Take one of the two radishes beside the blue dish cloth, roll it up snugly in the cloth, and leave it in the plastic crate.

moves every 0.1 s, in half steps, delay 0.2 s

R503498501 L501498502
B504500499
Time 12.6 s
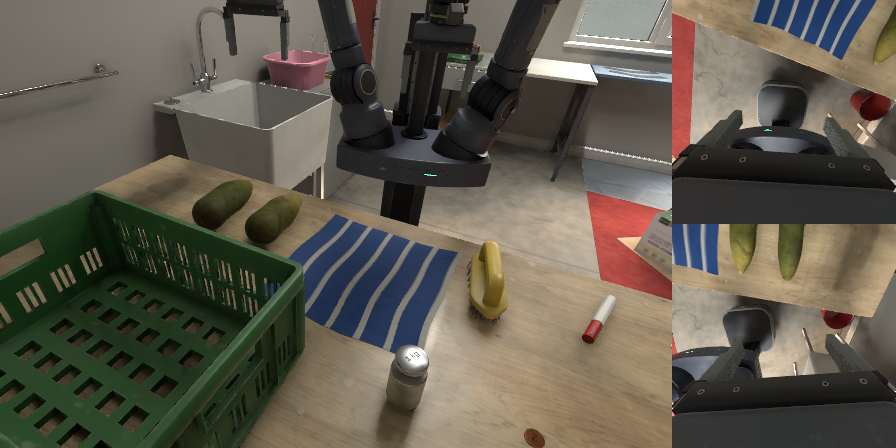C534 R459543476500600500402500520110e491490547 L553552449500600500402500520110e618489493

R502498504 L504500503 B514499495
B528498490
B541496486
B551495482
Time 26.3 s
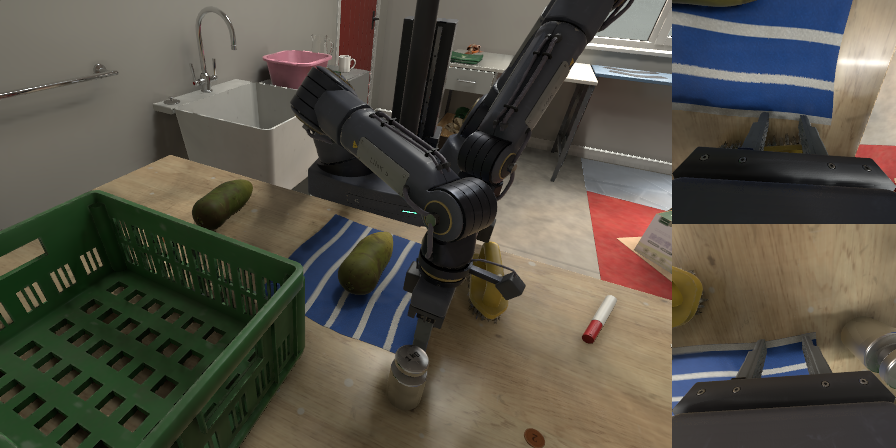C534 R541619347500600500453500412040e497547412 L563619389500600500547500588040e599497418

hold
hold
R501498502
hold
hold
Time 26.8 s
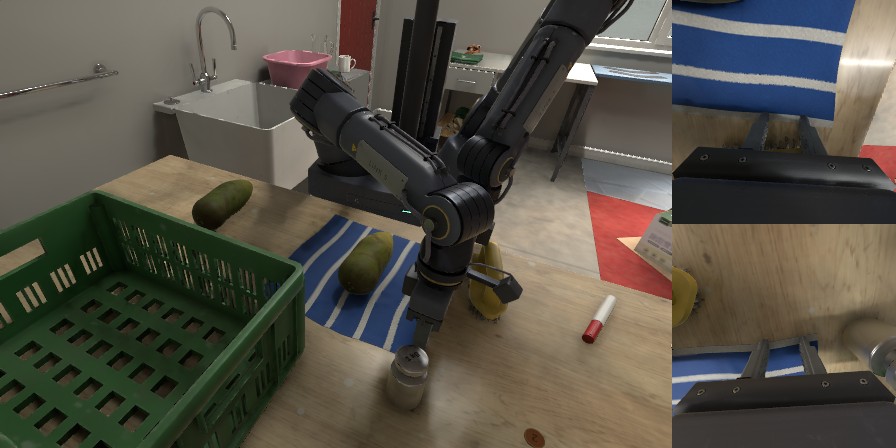C534 R541621347500600500453500412040e497548411 L563621389500600500547500588040e598497417

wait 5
R499500503 L499500503
R499502503
R499504503 L499502503
R498504501 L499504503
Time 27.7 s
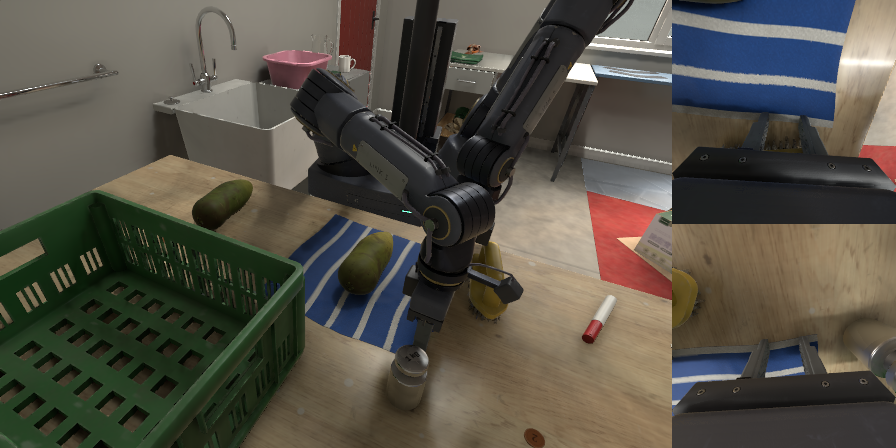C534 R541621347500600500453500412040e497548411 L563621389500600500547500588040e598498417

R498506501 L499504503
hold
hold
hold
R499504503500500500490 L499504503500500500490
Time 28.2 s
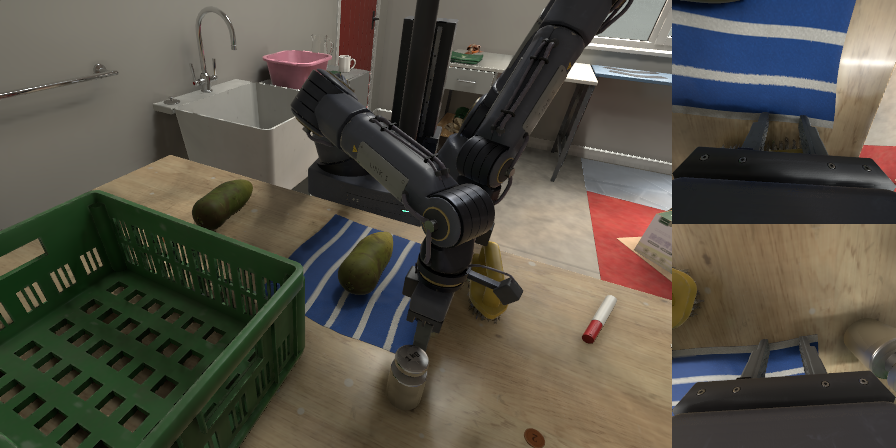C534 R541621347500600500453500412040e497548411 L563621389500600500547500588040e598498416

R499504503500500500490 L499502503500500500490
R498504501500500500490 L499502503500500500490
R497504504500500500490
R497502504500500500490 L500502504500500500490
R499504503500500500490 L500502504500500500490
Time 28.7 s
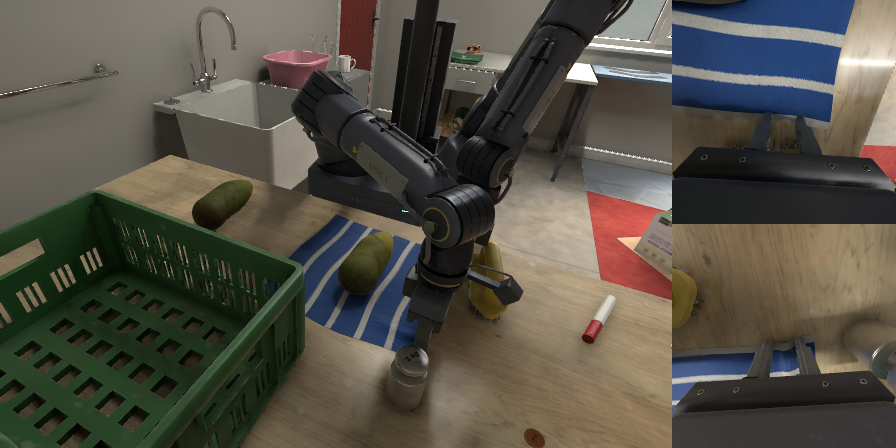C534 R541621347500600500453500412026e498549411 L563621389499600500547500588030e598498416

R498504501500500500490 L500502504500500500490
R498502501498500501492
R498504501498500501494
R499504503500500500500 L499502503499500498490
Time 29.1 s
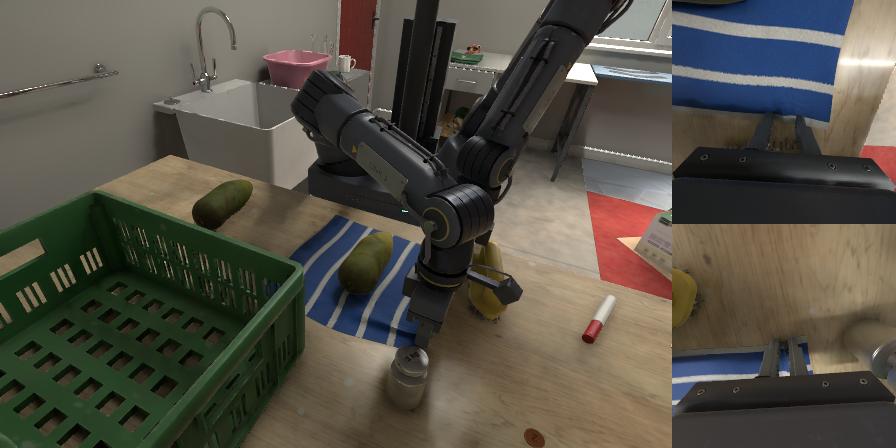C534 R541621347500600500453500412007e497548411 L563621389499600500547500588028e598498416

L499504503499500498490
L502502504502500499494
L502502504502500499494
hold
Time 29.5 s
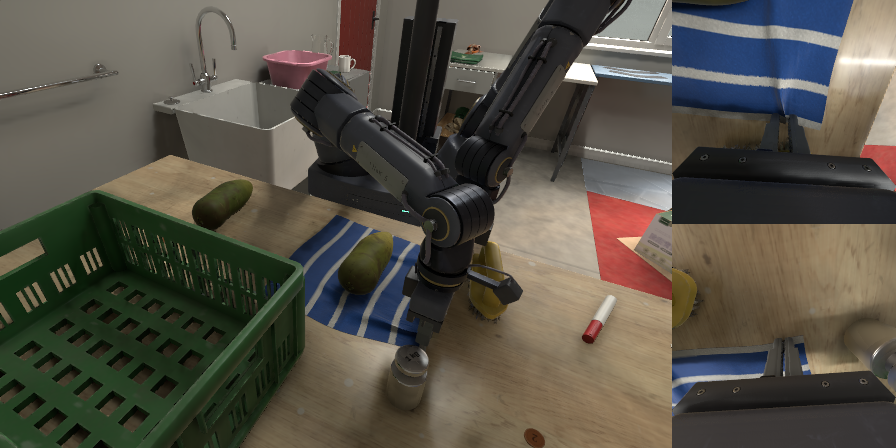C534 R541621347500600500453500412003e497548411 L563621389500600499548501588006e598498416

L502504508
hold
hold
hold
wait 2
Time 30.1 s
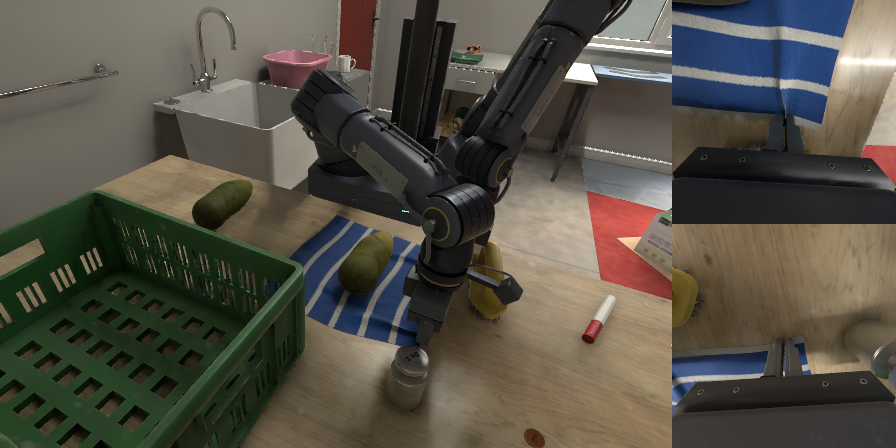C534 R541621347500600500453500412003e497548411 L563621388500600499548501588003e598498416

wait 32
R489478506498516501500 L495478507502484499500
R481452512498534501500 L485452510504466498500
R470436520498550501500 L471438518502448499500
R462438527500562500500 L460440523502438499500
R454438529500568500500 L453442522500432500500
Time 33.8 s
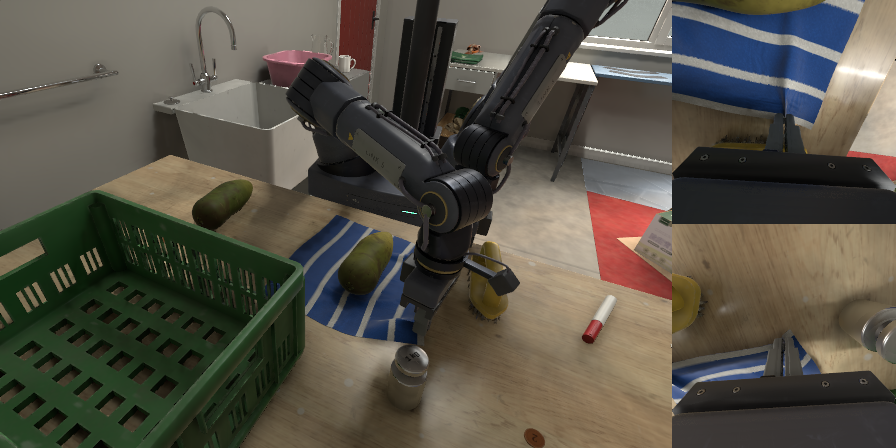C534 R539615349500600500439500421002e495544412 L560614389500600500532500595003e599496420

R454444529500568500500 L453448522500434500500
R458450527500568500500e464458526 L456452523500432500500
R459458526500570500500 L458458524500430500500
R459468526500570500500 L459468521501430502500
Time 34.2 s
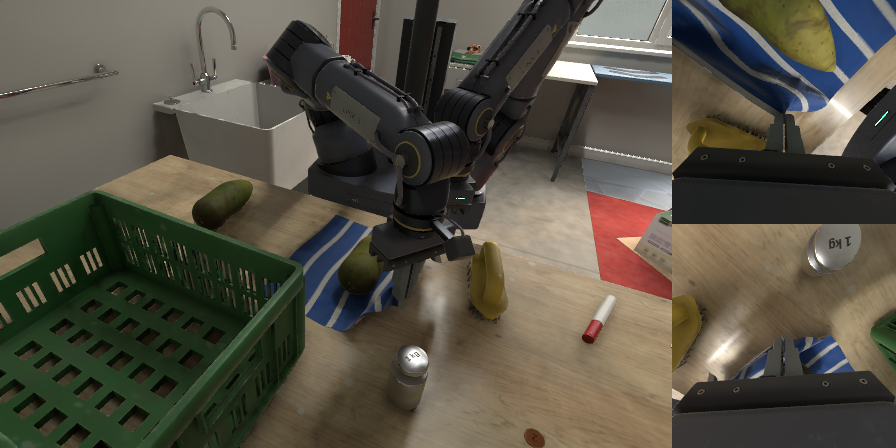C534 R529603354500600500408500460002e487532418 L551602394500600500482500598003e598492428

R461476525500570500500 L461478520501432502500
R464482521500568500500 L464484521500432500500
R465488520500568500500 L465488520500432500500
R465492523500570500500 L464494521502430499500
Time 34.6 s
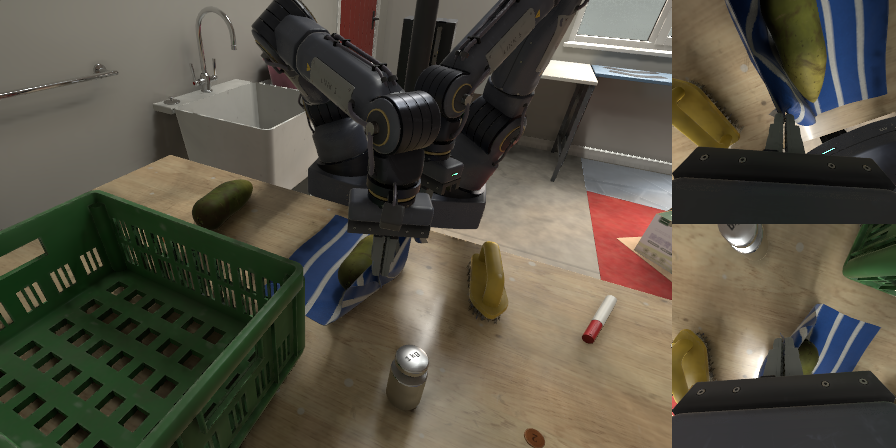C534 R521596359500600500401500511002e481523424 L542596398499600500436499577003e595490433

R463496524500568500500e480482522 L462500522502430499500
R459506526500568500500e477484521 L459506521500432500500
R458516527500564500500 L457516522498436501500
R459528526500546500500 L458528524498454501500
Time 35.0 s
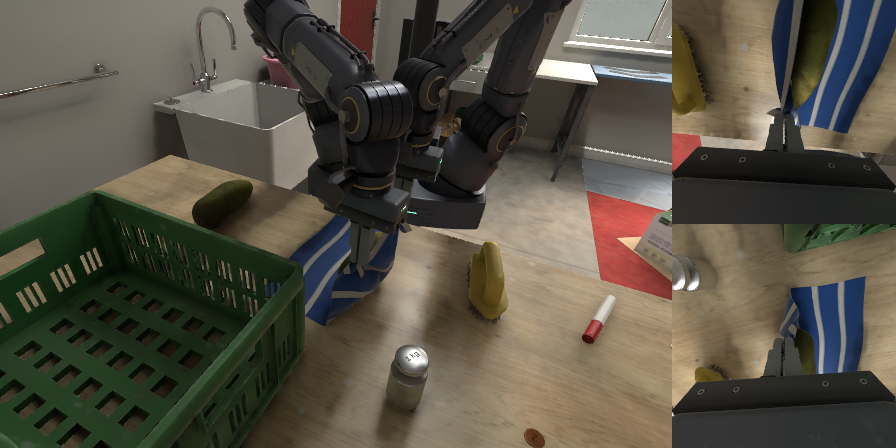C534 R513595364500600500419500559002e477518430 L534595403500600501406500534003e588489435

R463538524500524500500 L462538522501476502500
R472540519500510500500 L470540516501490502500
R482534514 L480536508
R487532514 L483532507
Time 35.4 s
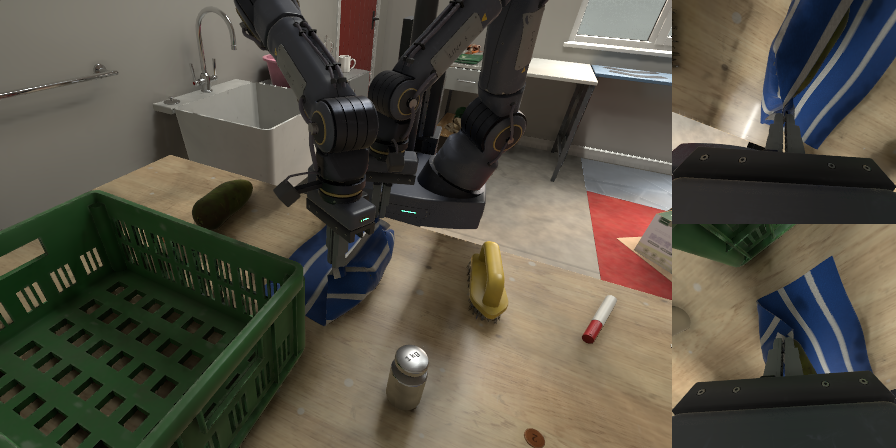C534 R504602369500600500440500580002e472515434 L525602407499600500400499506003e577490436

R491528514 L487526505
R496516509 L493514504
L497504504
L501500502
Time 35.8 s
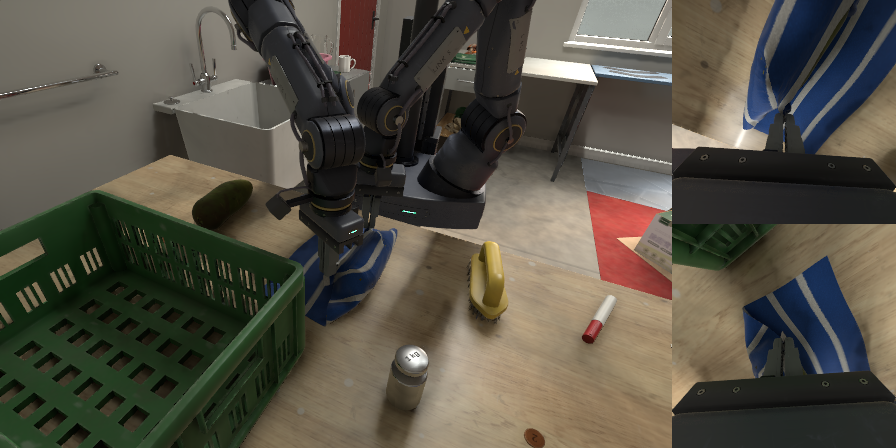C534 R502609371500600500440500580002e470516434 L521609408499600500400499506003e570493434

hold
R500498500
hold
hold
L503500501
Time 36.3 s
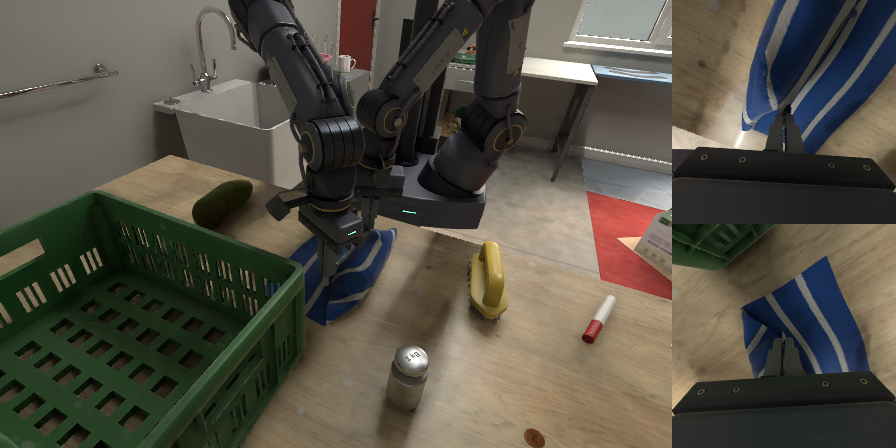C534 R501609371500600500440500580002e470516434 L521609408499600500400499506003e569493434

hold
hold
hold
hold
R501498502500500500512 L501498502500500500512
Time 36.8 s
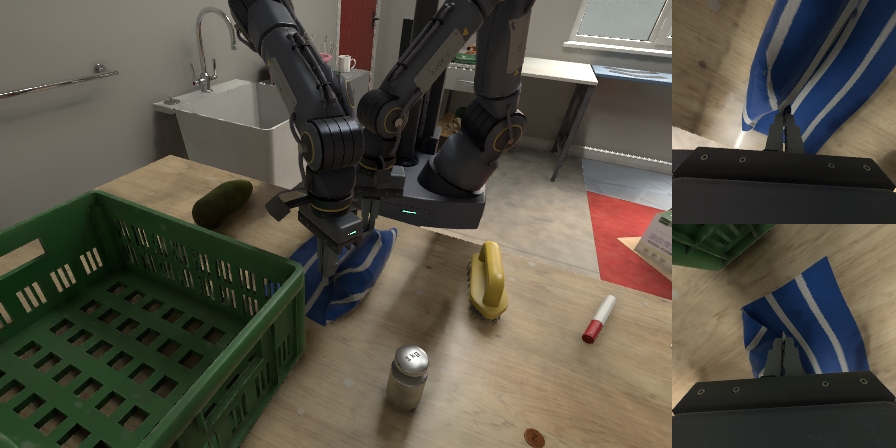C534 R501609371500600500440500580002e470516434 L522609408499600500400499506003e569493433

hold
hold
hold
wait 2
R496490505500504500500 L497492506499496498500
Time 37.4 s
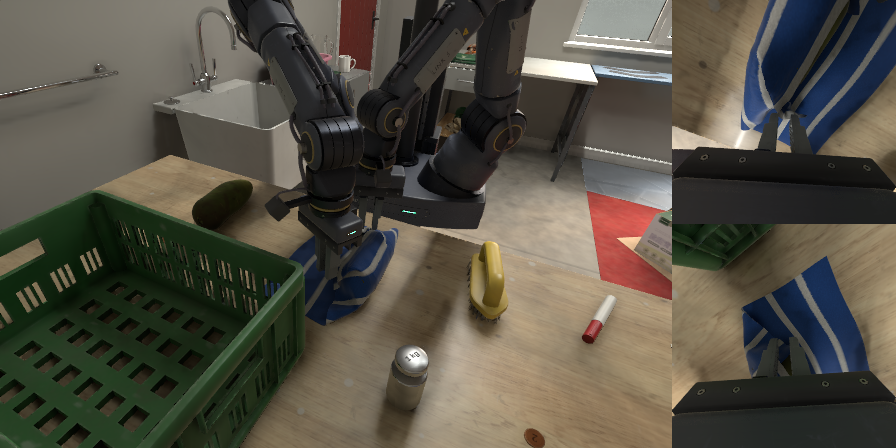C534 R501609371500600500440500580014e470516434 L521609408499600500400499506015e569493433

R484476508500512500500 L486476512499488498500
R473468514500524500500 L476468519500478500500
R465470516500536500500 L467470524500466500500
R461482516500546500500e484484526 L464480526501454497500
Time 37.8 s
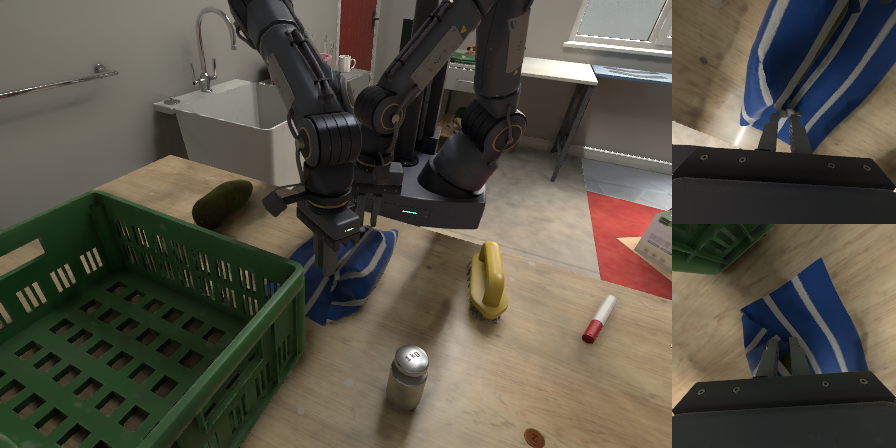C534 R500607372500600500444500583014e469515436 L520607409500600500400500502015e569493435

R459496517500554500500e484488522 L464494526501446497500
R462506518500556500500 L467506527500444500500
R464508517500558500500 L468510526498442501500
R466510518500558500500 L470512525498440501500
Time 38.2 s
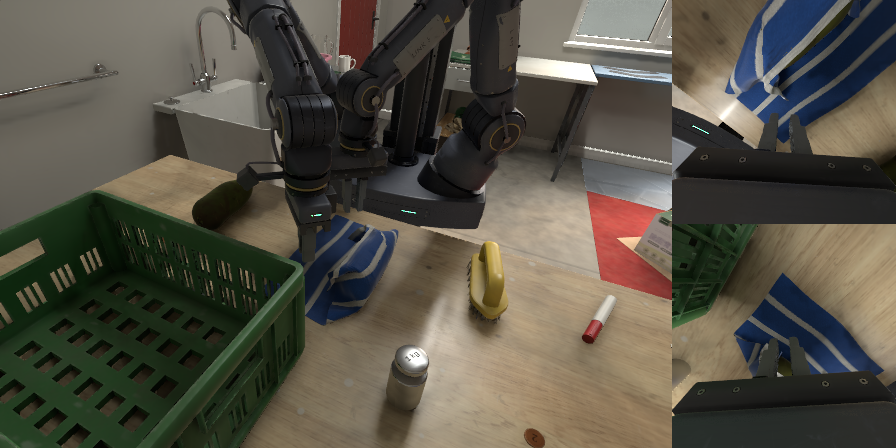C534 R491603375500600500474500597014e466511441 L512603414501600500405501469015e564493441

R465512516498556501500 L469512523500442500500
R465512516498556501500 L469512523501442502500
R464512517500558500500 L468512526501442502500
R473508514500546500500 L477510521500454500500
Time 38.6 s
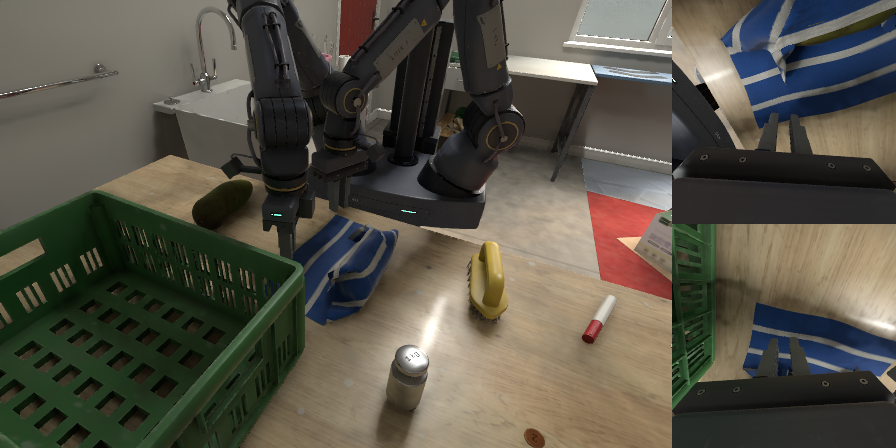C534 R483606379500600500518500598014e466508445 L505606419501600500427501431015e556495448

R488502506500520500500 L491504509500478500500
hold
R503498501501500502500
hold
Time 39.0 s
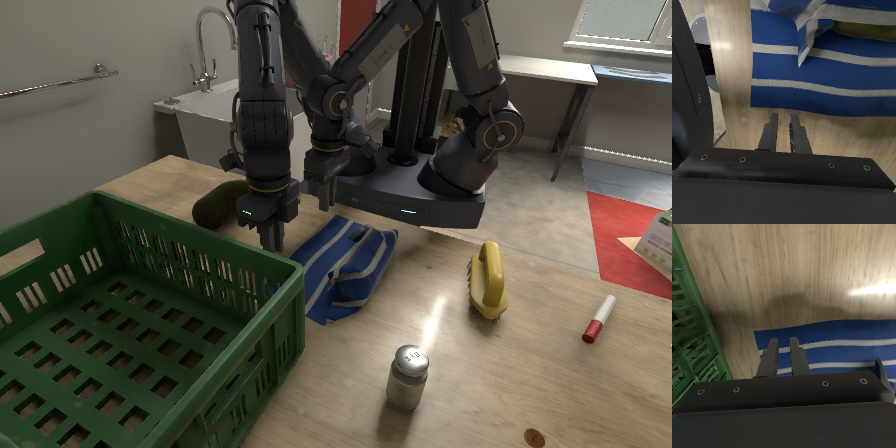C534 R477608381501600500547500588014e466507447 L500608423501600501453501412015e550497453

hold
R503518501500500500525 L503518501498500501525
R504538500e492520481 L504536500
R504544500 L504544500
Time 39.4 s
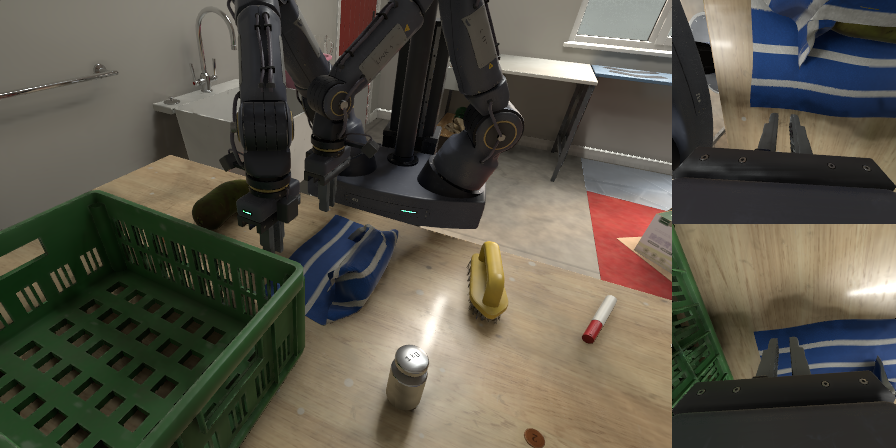C534 R477608381500600500547500588014e466507446 L500608423500600501453501412015e550497453

R503540501 L503540501
R501530502 L504532503
R503522501 L503522501
R503516501 L503518501
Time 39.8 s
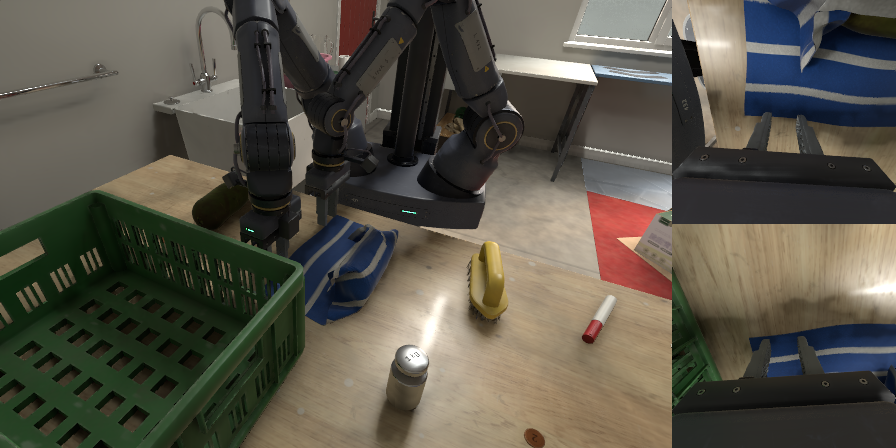C534 R478616381500600500548500588040e465511442 L500616422500600500453500412039e546501451

R503514501 L503514501
R501510502 L503508501
hold
hold
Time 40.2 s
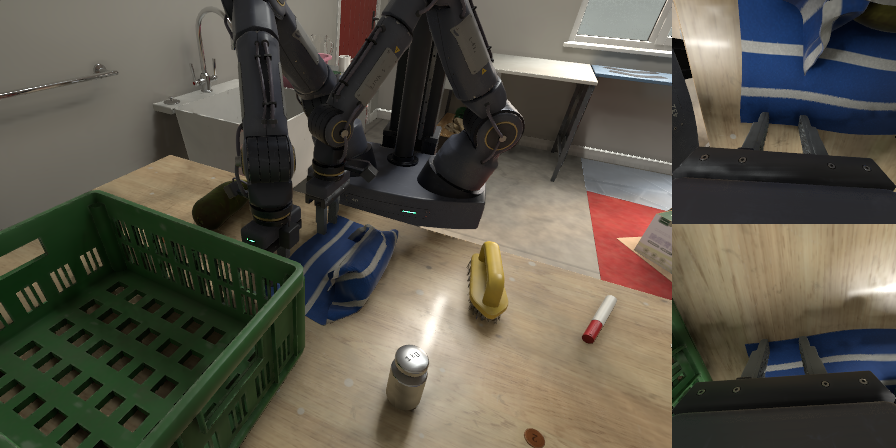C534 R478621381500600500547500588039e465513440 L501621422500600500453500412040e543503450

R503502501500500500490 L501502502500502500490
R503502501500500500490 L501502502500502500490
R501502502500500500490 L501502502500500500490
L503502501500500500490
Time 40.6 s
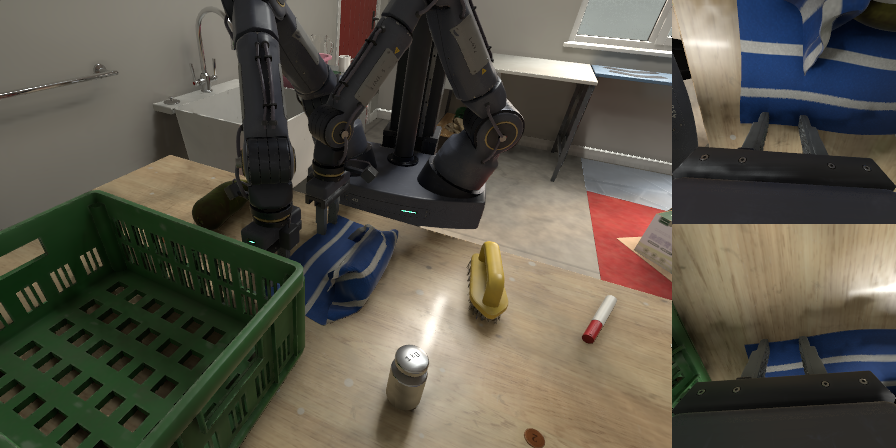C534 R478621381500600500548500588039e465513440 L501621422500600500452500412040e543503450

R503502501500500500490 L503502501500500500490
R503502501500500500490 L503502501500500500490
R503502501500500500490 L504502503502500499490
R501502502500500500490 L504502503502500499490
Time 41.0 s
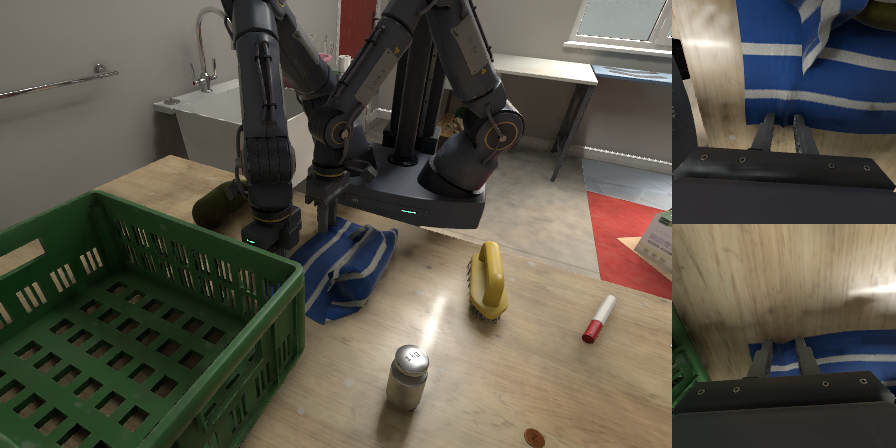C534 R478621381500600500548500588030e465513440 L500621422500600500453500412020e543503450

R501502502500500500490 L502502504500500500492
R501502502500500500490 L502504504499500498495
R501502502500500500492
R503502501500500500494 L504502503
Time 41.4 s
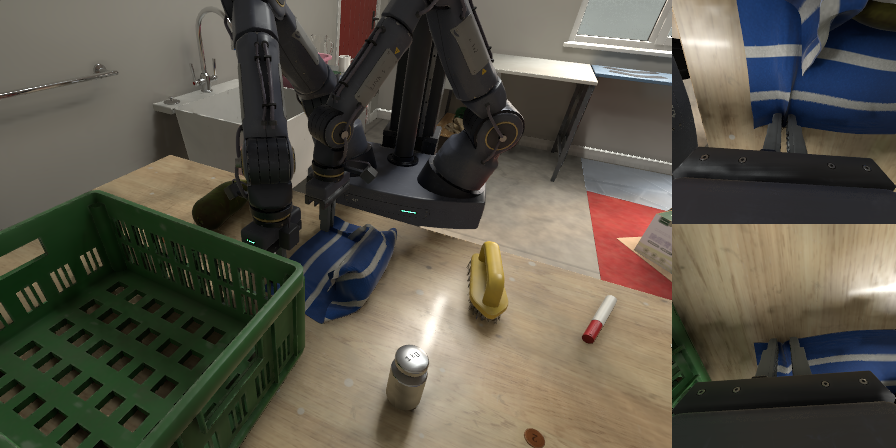C534 R478621381500600500548500588011e465513440 L500621422500600500453500412004e543503450

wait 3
L505504504
hold
L505502504
hold
hold
L505504504
hold
R499500498
L505502504
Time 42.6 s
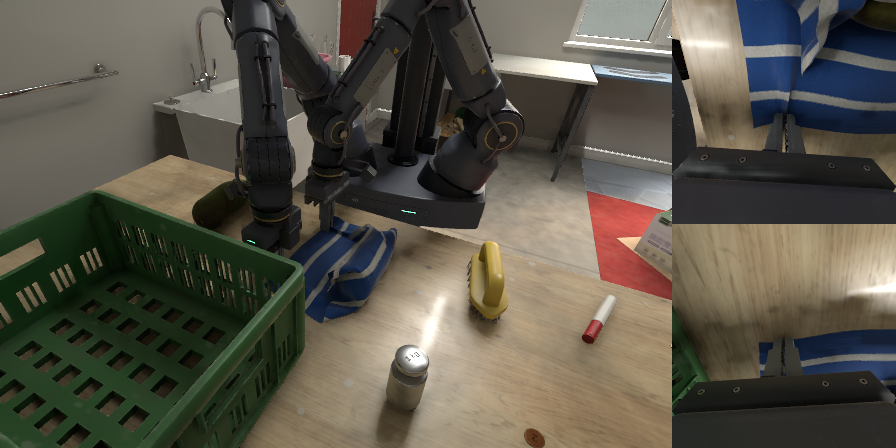C534 R478621381501600501547499588003e465513440 L500621422500600500453500412004e543503450

R501502497
hold
L505504504
hold
hold
hold
hold
hold
L505502504
hold
R500500500
L505504504
hold
R501502497
L505502504
hold
L505504504
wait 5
L505502504
hold
hold
R499500498 L505504504
hold
hold
R510476497496484502500 L511478499502516499500
R520452494497466504500 L518454491502534499500
R532438488497450504500 L528442485501548502500
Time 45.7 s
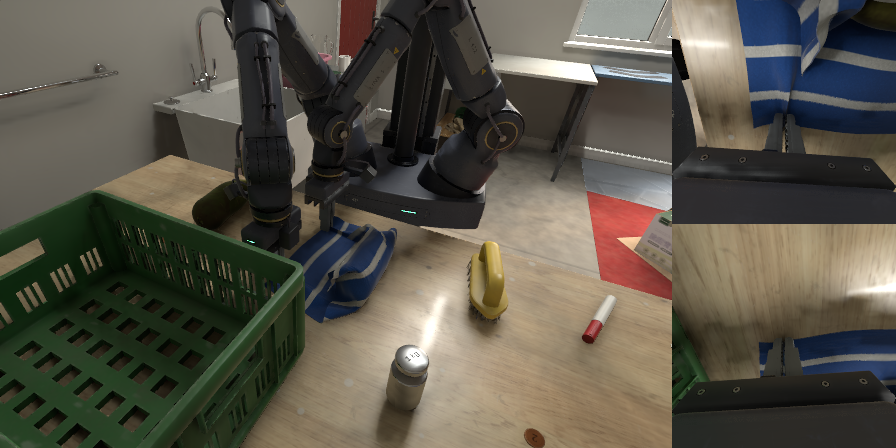C534 R478621381501600501546499589003e465513440 L500621422500600500451500413003e543503450

R539438484498440501500 L537442481500560500495
R546442480500434500500 L543444478500566500500
R545448479500434500500 L543450478502566499500
R543454480500432500500 L543454478502568499500
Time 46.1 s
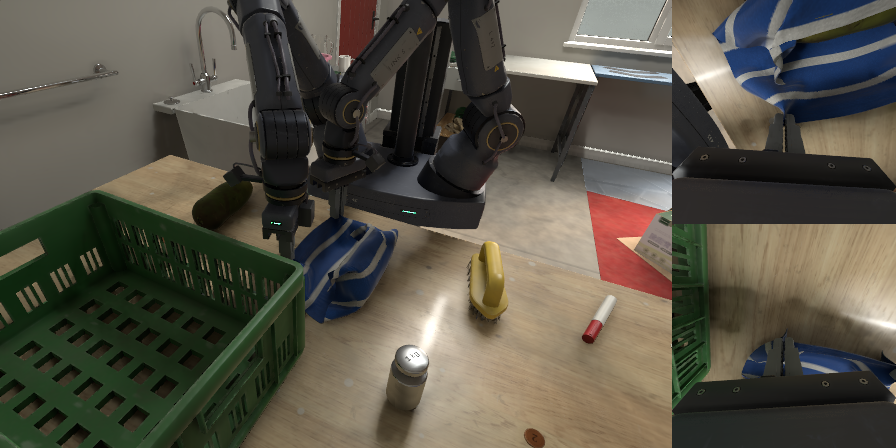C534 R485608378500600499509501600002e466509443 L507609418500600500422500438003e554496446

R540462481500434500500e499510489 L540464481499566498500
R538470482498434501500e499514485 L538472482499566498500
R536478483498432501500 L535476481500568500500
R535484484500432500500 L534482482500568500500
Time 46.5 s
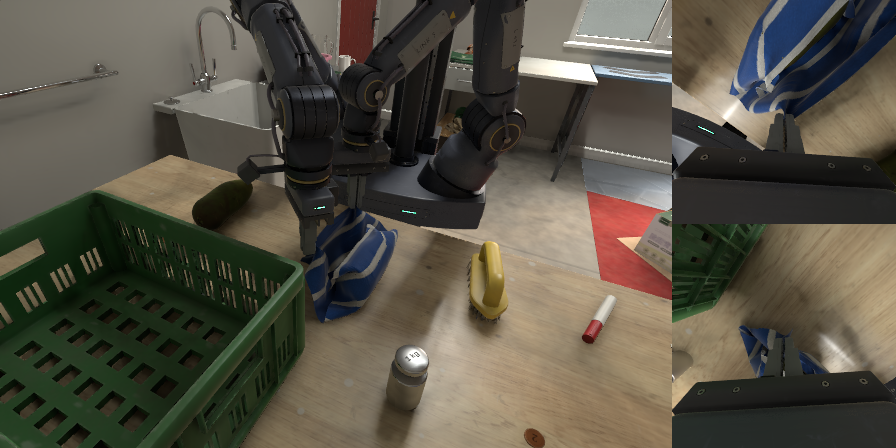C534 R494599374500600499459501591002e467510442 L515599413500600500401500484002e568492441

R535488484500432500500 L535488484500568500500
R536492483500434500500 L535494484502568499500
R536496483500434500500 L535498484501566497500
R538504482500432500500 L537504481500568500500
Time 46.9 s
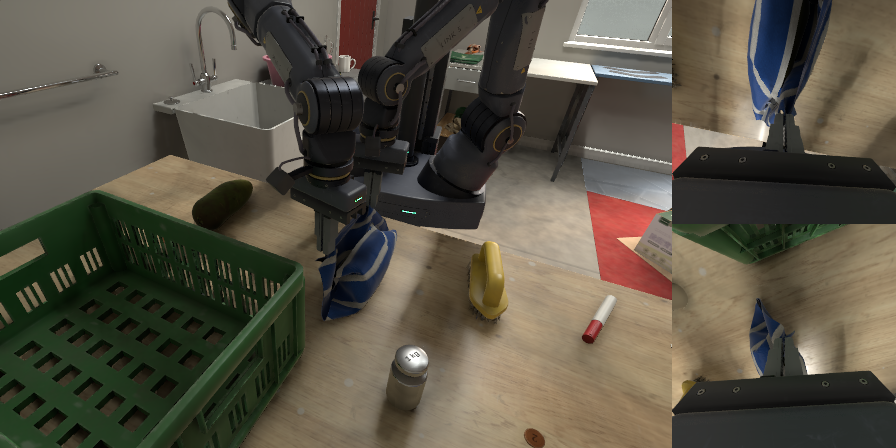C534 R501596370501600499419501559002e468513438 L522596408500600500406500534002e578490436

R541512483500436500500 L539510480500564500500
R542524480498454501500e514534466 L539522480500548500500
R542532480498470501500 L540534481500530500500
R533536485500486500500 L532536483500514500500
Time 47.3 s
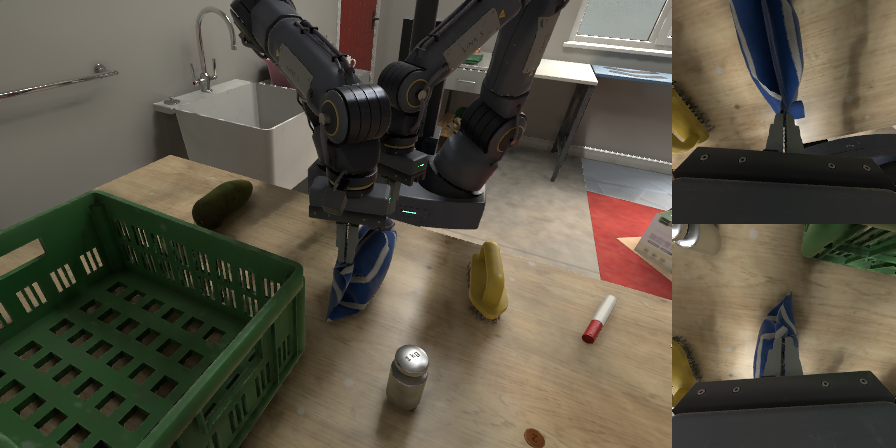C534 R510598366501600500401501515002e471518432 L530598404500600500433500574002e585491432

R525532491499496498500 L523532488
R519530497 L517530489
R518524500 L513526491
R512514501 L508514494
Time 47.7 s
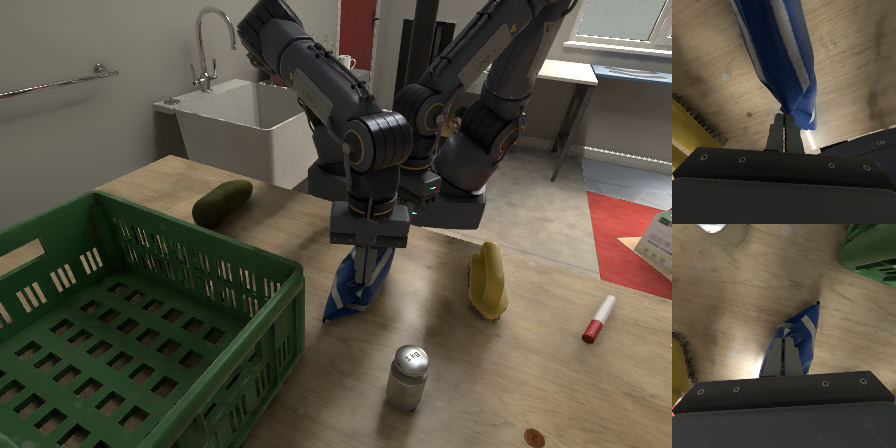C534 R517605363501600500400501505002e474524426 L537606400500600500440500580002e586492428

hold
L499500503
hold
hold
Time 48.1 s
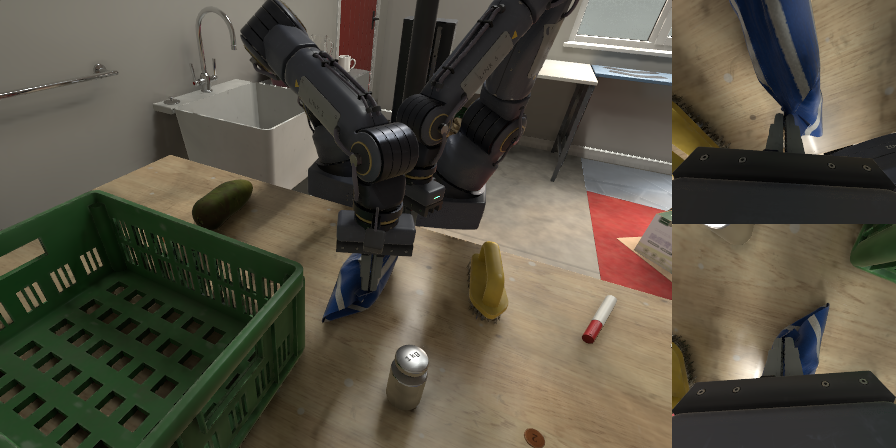C534 R519608362501600500400501505002e476526425 L538608398500600500440500580002e585493426

hold
hold
R501500502500500500512 L501500502500502500513
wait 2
R499500503
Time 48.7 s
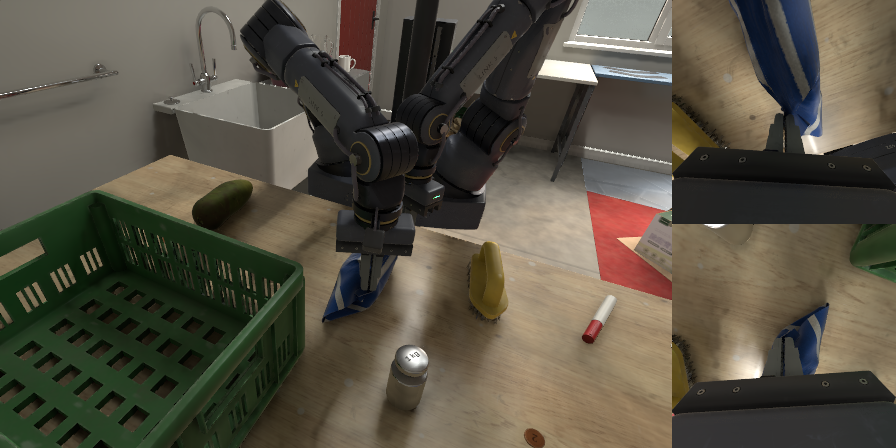C534 R519608362501600500400501505002e476526425 L538608399500600500440500580002e585493426

hold
L499500503
L499498503
R502478499 L505474504
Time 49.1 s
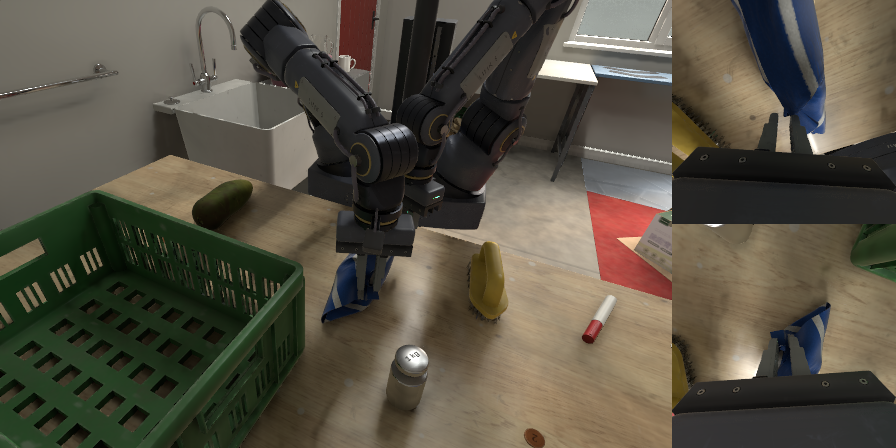C534 R519608362501600500400501505014e476526425 L538608399500600500441500580015e585493426

R506450495501500502500 L512442505
R507434501500504500500 L519422506
R502436512498508496500 L524420503500498500500
R487454532496514488500 L541430488499492498500
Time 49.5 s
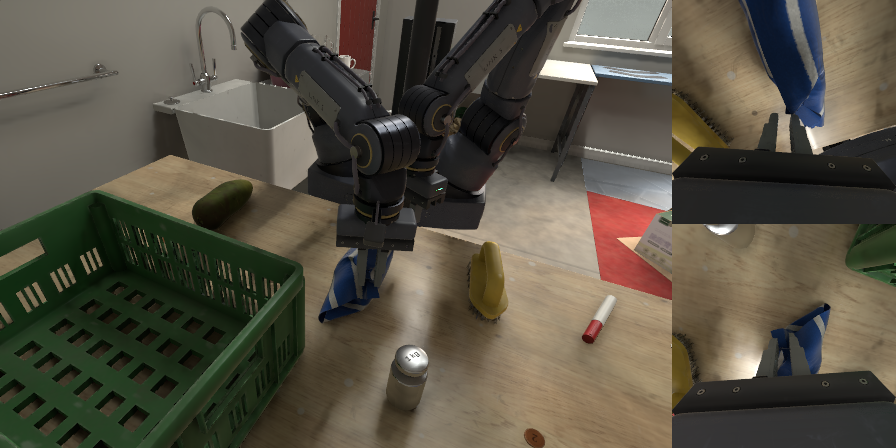C534 R519603362501600500400501505014e477524425 L539602399500600500440500580015e590491429

R475482556495520482500 L563446469499484498500
R469500570493524479500e423466568 L578460455500480500500
R468506573494526476500e424468576 L586466448500478500500
R477508568494526476500e442472571 L586472448500478500500
